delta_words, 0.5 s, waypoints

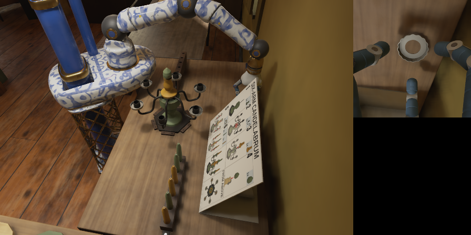R 292 737 812, -1 100 1, 86 1 -51, 67, tips 0 -42 146, 36 21 146, -36 21 146. Base. Camera 1551, -4 72 69, 100 5 0

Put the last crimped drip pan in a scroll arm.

R right 1 down 39 near 1 tipaway 0 open 1t500500500i500500500m500500500 B500500500
